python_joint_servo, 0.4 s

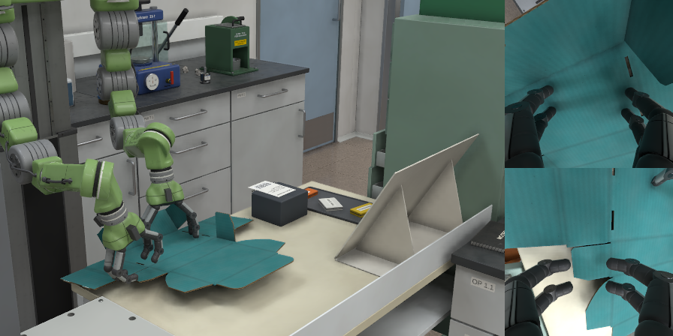R joints 7 16 30 58 157 125 44, 593 -171 864, 9 34 -94, -1 94 34, 46, tips 19 -31 130, 18 31 131, -18 31 131, -18 -31 131. L joints -25 -13 46 75 135 121 47, 472 29 840, 18 -2 -98, 44 90 6, 106, tips 18 61 146, 18 -61 147, -18 -61 147, -18 61 147. Torso joints 730. Base. Camera 1729 -1087 1607, -62 71 -33, 75 66 0
right.servo_j([0.120, 0.272, 0.522, 1.018, 2.740, 2.181, 0.767])
right.gripper.move(0.046)
right.move_thumb(0.019, -0.031, 0.130)
right.move_index(0.018, 0.031, 0.131)
right.move_middle(-0.018, 0.031, 0.131)
right.move_ring(-0.018, -0.031, 0.131)
left.servo_j([-0.441, -0.234, 0.804, 1.306, 2.360, 2.108, 0.821])
left.gripper.move(0.106)
left.move_thumb(0.018, 0.061, 0.146)
left.move_index(0.018, -0.061, 0.147)
left.move_middle(-0.018, -0.061, 0.147)
left.move_ring(-0.018, 0.061, 0.147)
torso.move(0.730)
base.move(0.000, 0.000, 0.000)

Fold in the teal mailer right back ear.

right.servo_j([0.105, 0.311, 0.457, 0.964, 2.761, 2.106, 0.796])
right.move_thumb(0.019, -0.032, 0.131)
right.move_ring(-0.018, -0.032, 0.132)
left.servo_j([-0.449, -0.231, 0.780, 1.305, 2.363, 2.070, 0.856])
left.gripper.move(0.103)
left.move_thumb(0.018, 0.061, 0.147)
left.move_index(0.018, -0.059, 0.148)
left.move_ring(-0.018, 0.060, 0.147)
